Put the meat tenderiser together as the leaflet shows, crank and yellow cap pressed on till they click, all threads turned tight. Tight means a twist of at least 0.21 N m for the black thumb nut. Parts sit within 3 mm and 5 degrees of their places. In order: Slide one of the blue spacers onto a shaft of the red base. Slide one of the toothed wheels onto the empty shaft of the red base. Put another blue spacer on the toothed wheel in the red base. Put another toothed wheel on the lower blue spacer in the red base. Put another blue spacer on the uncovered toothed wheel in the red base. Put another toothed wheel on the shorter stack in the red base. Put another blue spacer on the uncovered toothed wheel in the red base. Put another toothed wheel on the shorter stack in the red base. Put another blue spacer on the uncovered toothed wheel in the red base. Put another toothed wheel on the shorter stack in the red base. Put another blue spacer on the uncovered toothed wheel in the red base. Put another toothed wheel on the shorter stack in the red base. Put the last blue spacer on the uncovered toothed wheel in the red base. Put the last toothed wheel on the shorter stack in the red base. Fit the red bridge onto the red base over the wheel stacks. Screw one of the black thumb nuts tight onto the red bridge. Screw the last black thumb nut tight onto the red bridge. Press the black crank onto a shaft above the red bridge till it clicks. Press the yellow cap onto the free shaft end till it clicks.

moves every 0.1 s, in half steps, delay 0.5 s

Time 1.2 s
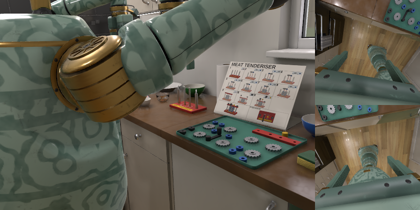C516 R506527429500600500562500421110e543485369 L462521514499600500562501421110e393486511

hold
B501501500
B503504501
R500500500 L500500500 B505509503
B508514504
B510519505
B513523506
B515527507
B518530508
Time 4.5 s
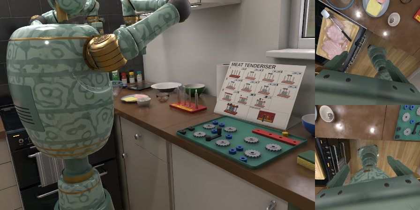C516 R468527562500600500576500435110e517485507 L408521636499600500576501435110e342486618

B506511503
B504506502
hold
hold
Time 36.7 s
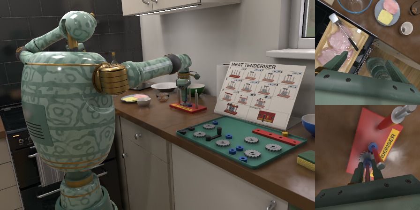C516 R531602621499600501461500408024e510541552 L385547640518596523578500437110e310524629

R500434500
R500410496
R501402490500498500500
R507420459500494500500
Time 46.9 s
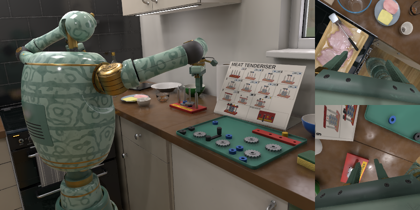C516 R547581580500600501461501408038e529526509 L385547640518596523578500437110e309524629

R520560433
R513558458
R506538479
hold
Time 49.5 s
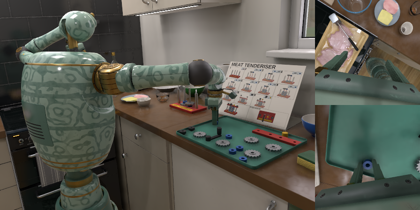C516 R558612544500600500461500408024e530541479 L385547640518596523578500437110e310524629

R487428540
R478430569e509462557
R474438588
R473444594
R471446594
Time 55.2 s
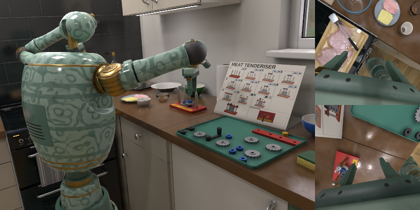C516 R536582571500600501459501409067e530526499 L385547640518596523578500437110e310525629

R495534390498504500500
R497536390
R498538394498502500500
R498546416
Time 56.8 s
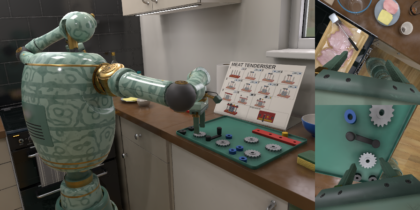C516 R535607511500600500455500411067e510552443 L385546640518596523578500437110e310524629

hold
R500500500500500500483
hold
hold
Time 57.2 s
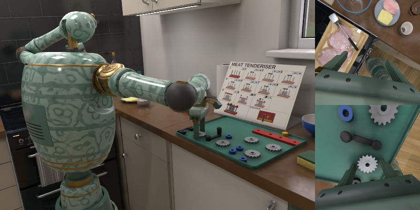C516 R534612511499600500455500411067e511552443 L385546640518596523578500437110e310524629

hold
R500494500
R498468504500500500496
R500442514
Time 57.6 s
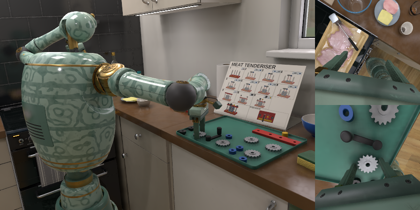C516 R534612511500600500455500411053e511552443 L385546640518596523578500437110e310524629

R497436547500498500500
R497444579
R498456599500498500500
R498464605e555444592
R497466607502498500500e546440597 Le500496498
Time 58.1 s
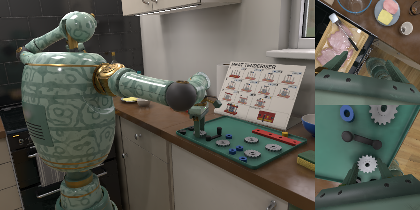C516 R534609512500600500455500411053e511551443 L385546639518596523578501437110e310524629

R495466607
R496468605502498500500
R499468607
R498468605502498500500
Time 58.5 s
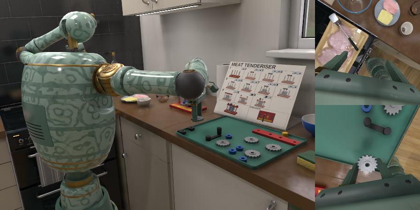C516 R534598526500600500456499410053e521544456 L385547640518596523578501437110e310524629

R497466607
R497468607502498500500
R497468607
R499470607502498500500
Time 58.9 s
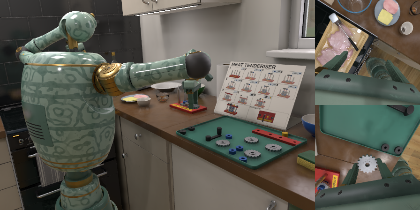C516 R533590549499600500457499410053e529532478 L385547640518596523578501437110e310524629

R499472607
R499478607502498498500
R499484609
R499488611502498498500
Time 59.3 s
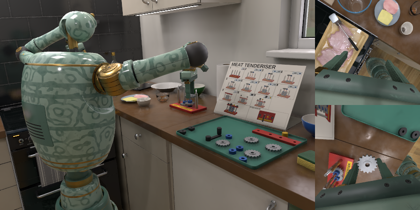C516 R532583572499600500458499409053e530526501 L385546640518596523578501437110e310524629

R499494607502498500500
R500506583
R503516556502498498500
R503512526
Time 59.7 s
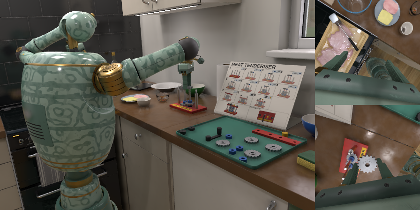C516 R532578595499600500459499409053e524523524 L385546640518596523578501437110e310524629

hold
hold
hold
R502500500
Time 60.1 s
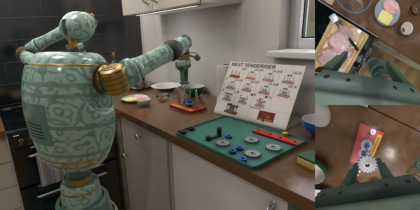C516 R531577617498600500461499408053e510526548 L385547640518596523578501437110e310524629

hold
R500502498
R498506498
R498512500
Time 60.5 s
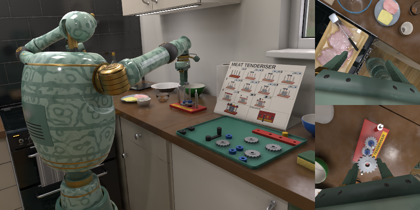C516 R531578621499600500461500408053e506528553 L385546640518596523578501437110e309524629

R500516500
R500526498
R500540498
R500560500
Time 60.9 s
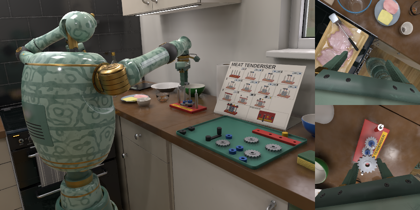C516 R531579621499600500461500408053e506528553 L385547640518596523578500437110e309524629

R500568500
R498566500
R498554500
R500536500
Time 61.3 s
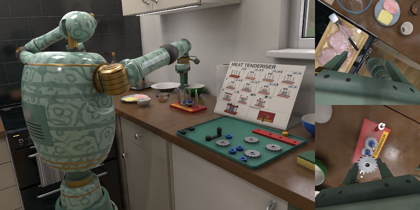C516 R531582621499600500461500408053e507530552 L385546640518596523578500437110e310524629

R500522500
R500510500
R500504500
hold
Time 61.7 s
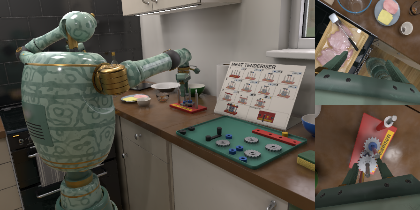C516 R531596621499600500461500408053e509537552 L385547640518596523578500437110e309524629

hold
hold
R498500500500500500510
hold
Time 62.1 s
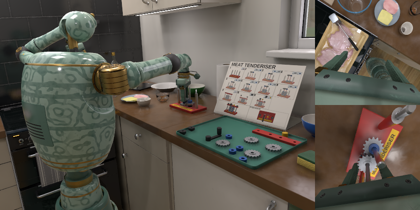C516 R531602621499600500461500408053e509540552 L385546640518596523578500437110e309524629

hold
R500498498
R500478498
R502446500
R502416498
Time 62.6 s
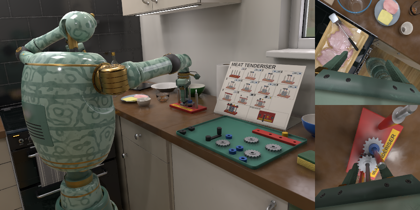C516 R531602621499600500461500408055e509541552 L385547640518596523578500437110e309524629

R501398494
R506408469
R516440432
R527472402
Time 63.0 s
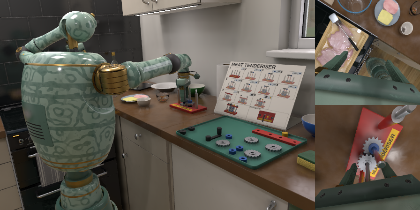C516 R531601621499600500461500408063e509540552 L385547640518596523578500437110e309524629

R530490392
R529498390500500500475
R527502388
R527506388
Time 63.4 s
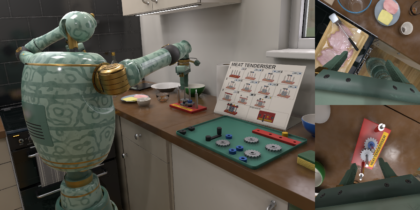C516 R531582618499600500461500408063e510529549 L385547640518596523578500437110e309524629

R529512388
R529518390
R527522390
R527522390
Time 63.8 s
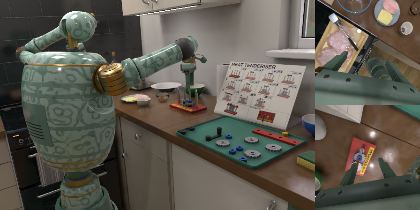C516 R537578597500600501461501408048e523523526 L385547640518596523578500437110e309524629

R527524390
R528524392
R530524392
R528522392
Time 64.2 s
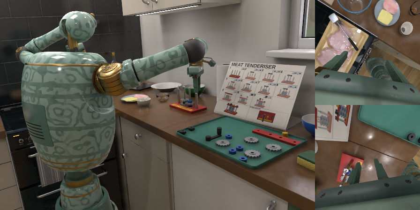C516 R543580574500600501461501408038e529524502 L385547640518596523578500437110e309524629

R528522392498500500500
R527522390
R527522390
R528522392
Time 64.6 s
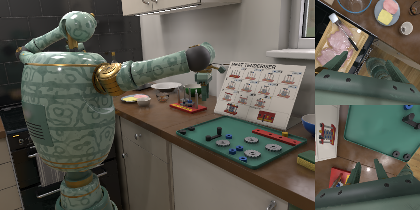C516 R549585551500600501461501408038e529530481 L385547640518596523578500437110e309524629

R528524392
R523532407
R518544429
R511538458
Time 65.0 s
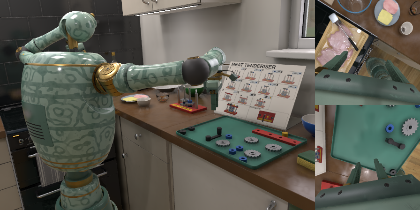C516 R555590528500600501461501408038e524538462 L385547640518596523578500437110e309524629

R504520483
hold
hold
hold
